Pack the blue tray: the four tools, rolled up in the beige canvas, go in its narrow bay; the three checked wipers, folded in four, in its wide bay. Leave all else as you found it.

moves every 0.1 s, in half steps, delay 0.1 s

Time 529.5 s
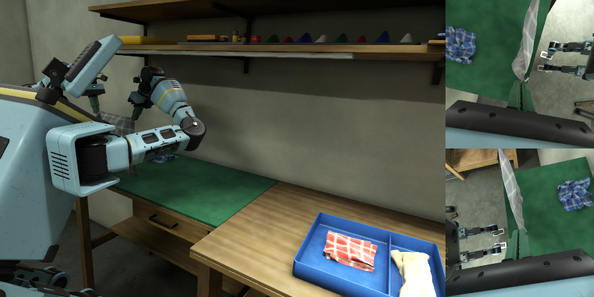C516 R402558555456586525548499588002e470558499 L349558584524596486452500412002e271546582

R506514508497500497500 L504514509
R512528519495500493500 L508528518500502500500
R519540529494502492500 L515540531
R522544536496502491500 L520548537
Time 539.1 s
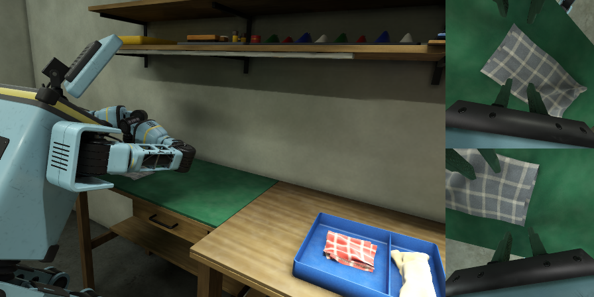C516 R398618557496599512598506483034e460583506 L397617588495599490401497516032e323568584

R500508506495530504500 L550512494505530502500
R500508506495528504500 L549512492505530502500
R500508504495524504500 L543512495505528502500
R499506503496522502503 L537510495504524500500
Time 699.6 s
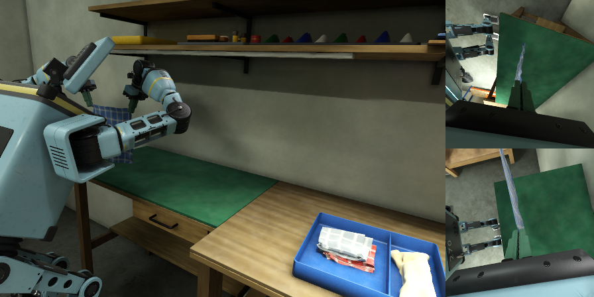C516 R390557578464591520549500587002e456550521 L329557612537591480549500587002e245545602

R517556530497500493500 L517556530503500507500
R523554540497500493500 L523554540
R525550544498500494500 L525548544502500504500
R526546546498500496500e495518509 L524548546502500504500
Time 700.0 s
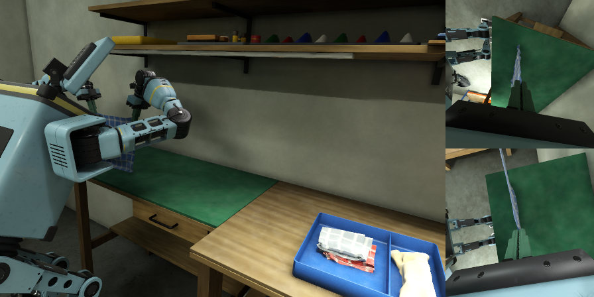C516 R394569586468593518549500587002e455556524 L333569619533593481548501587002e250548605

R527548547498500496500e493514509 L525548548503500503500
R527546547 L527546547503500503500
R527546547498500496500 L527546547
R528548547 L527546547503500503500
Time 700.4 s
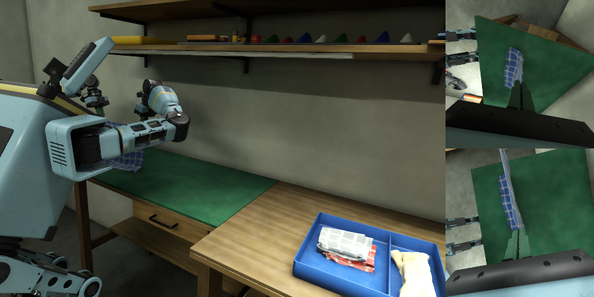C516 R400579596469594516549500587002e452560527 L339579630530594483549501587002e257551609

R526544546500500496500 L527546547
R528544545 L526544546503500501500
R525542544 L523544545502500504500e536506509
R523538538499502498500 L521538539
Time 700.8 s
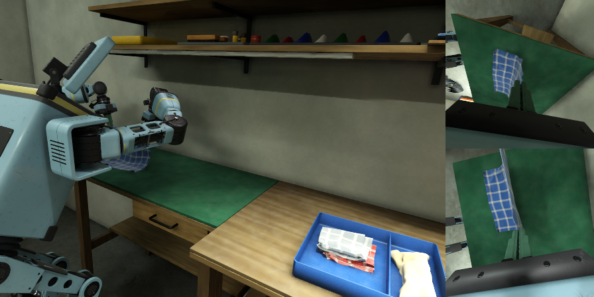C516 R405589606471595516548500588002e449563531 L345589640528594484549500587002e265554611

R520532531498500496500 L518530532503500501500
R515524524 L513524525
R510516518 L509516520
R506508508 L504508509
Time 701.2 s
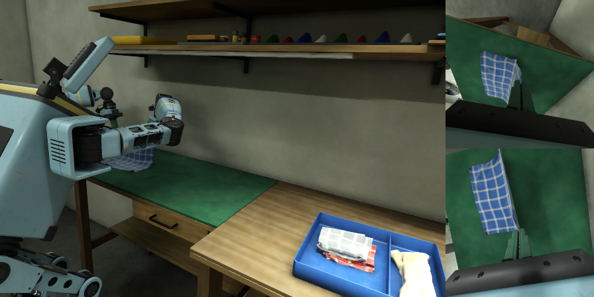C516 R409596613473595515548500588002e445565534 L349596647527595484549500587002e271555613

L501502502
R500500500
hold
hold
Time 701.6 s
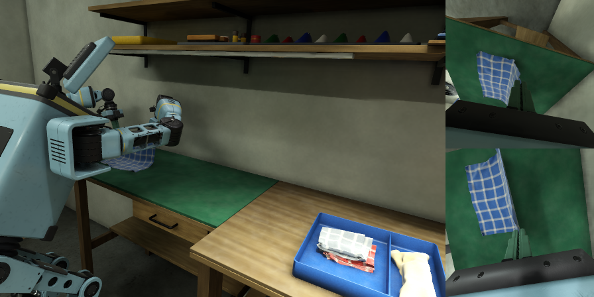C516 R409596614473595515548500588002e445565534 L349597647527595485549500587002e271556613

L500500500
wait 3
R495506487501500497500 L494506485503500501500
R488512472504500494500 L488512471506498500500
R482516462504502494500e528510475 L482514462508498499500
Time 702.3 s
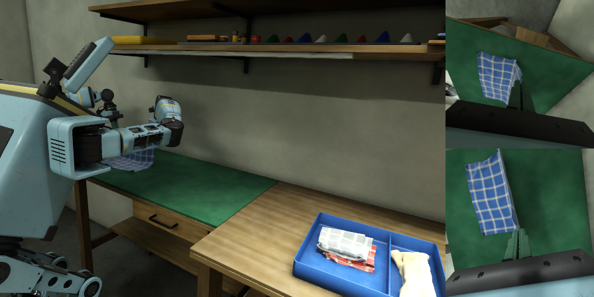C516 R408598611475595517548497587002e448566532 L348598644527595487548498588002e267556612

R480518458504500494500e530508472 L480516458508500499500
R480520458504500494500 L480520458508500499500
R480520458504500494500 L480522458506500500500
R480522458506500493500 L480524458508500499500
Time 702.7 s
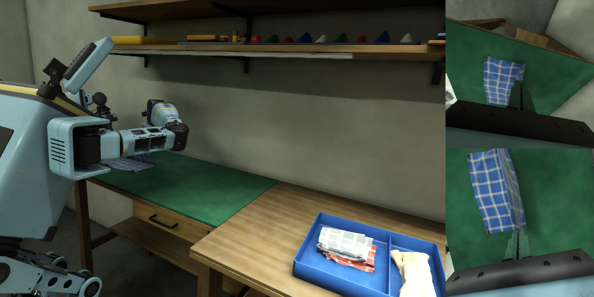C516 R404602602480596520549492587002e453569526 L343602635528596493548492587002e257558610

R481528460506500493500 L483526459508500499500e460500487
R482530462506500493500 L484528461508500499500e466502486
R483530464506500493500 L483530464510500498500
R483532466506500493500 L483532464510500498500
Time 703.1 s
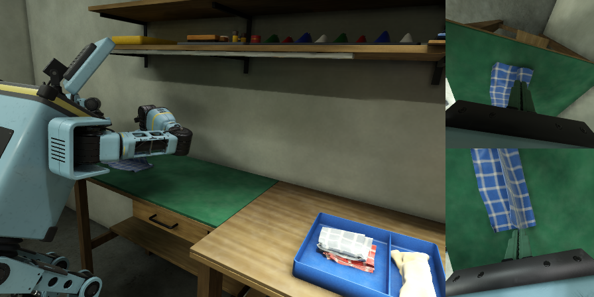C516 R400609593485596525548485586002e457573522 L340609626530596501547485587002e249560607

R483534466506500493500e509508485 L483532466508500499500
R483534466506500493500 L483534466508500499500
R484534468506500493500 L484536468510500498500
R484538468506500493500 L484540468510500498500
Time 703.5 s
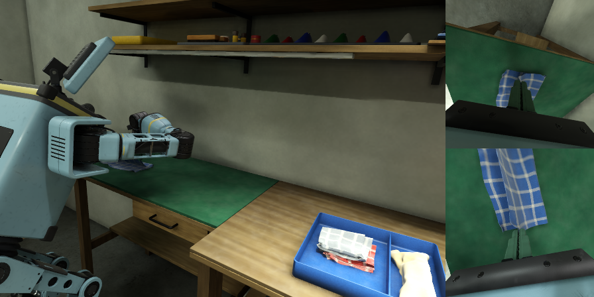C516 R396616586490595530548478585002e459575519 L336616619531595508547478585002e243562604

R486538471508500492500 L486538471510498498500
R488536477508500492500 L489534474508498499500
R490532481506500493500 L491532480508500499500
R492526486505500496500 L492526486506500498500
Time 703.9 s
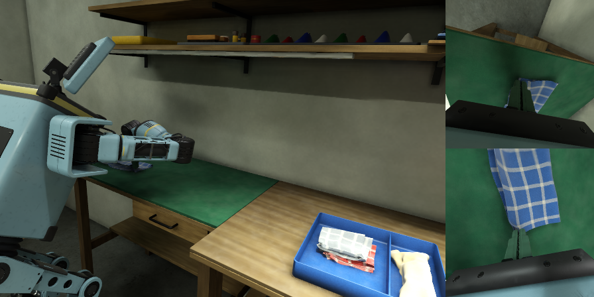C516 R393624580496594535546471584002e459579517 L333624613532594515546471584002e239566602

R493520490 L493518490504500498500
R498510494502500499500 L496510495
L499504498502500499500
hold
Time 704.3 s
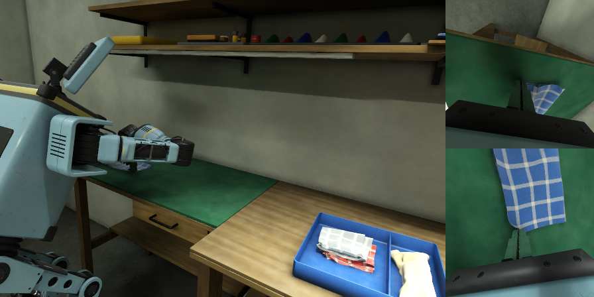C516 R392627579496593537546469583002e459581517 L332627612533593516546469583002e238567601

hold
hold
R495500493500500500515 L495500493500500500514
R492500486499500498513 L492500486500500500513
R490498481 L490498482
